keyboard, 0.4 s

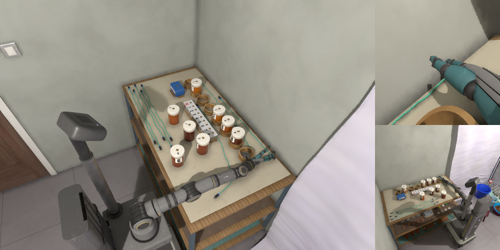R 437 1150 863, 21 15 97, 97 7 -22, 37, tips 58 74 73, 28 119 83, 6 127 86. Base. Camera 1187, 0 73 68, 100 0 0

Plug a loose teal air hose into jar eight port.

> a1 middle -1 1 -1
